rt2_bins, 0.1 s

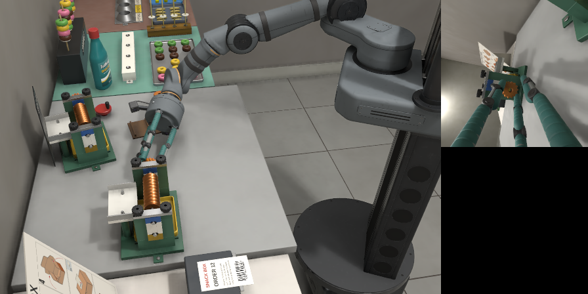R 591 383 59, -10 96 -25, 86 -4 -51, 42. Base. Camera 139 1141 821, 24 -73 -64, -95 -31 0

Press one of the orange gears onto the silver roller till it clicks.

0 126 131 128 128 128 128 184 128 128 128
